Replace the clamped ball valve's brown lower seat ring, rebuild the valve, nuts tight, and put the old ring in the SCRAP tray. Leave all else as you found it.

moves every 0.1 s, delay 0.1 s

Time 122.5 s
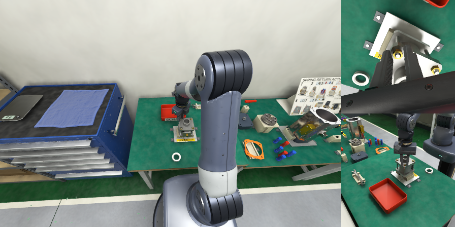C550 R516657370500600500576500565019e529539310 E497550

R501500499500556500500
R500499500500555500500
R500499500500555500500
R501499499500556500500
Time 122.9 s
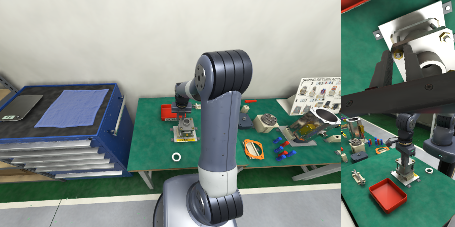C550 R516657370500600500599500488019e529539310 E497550

R501500499500556500500
R501500499501555500500
R501499499501555500500
R500499499500556501500
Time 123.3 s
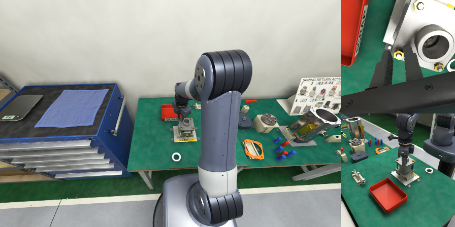C550 R516657370500600500558500418019e529539310 E497550

R500499500500556501500
R501500500500554500500
R501500499500549500500
R500499499500540500500
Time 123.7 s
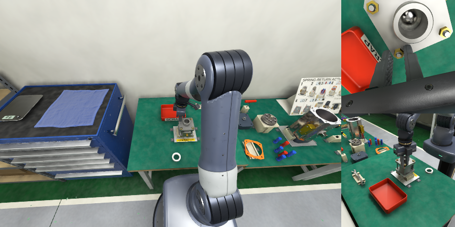C550 R516657370500600500479500402019e529539310 E497550

R500499499500523500500
hold
R501500499500501500500
R501500499501500500490
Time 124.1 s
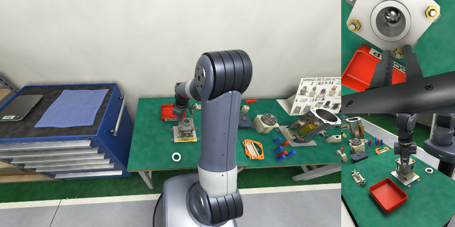C550 R516657370500600500444500417019e529539310 E497550

hold
hold
hold
R501499500500496500500
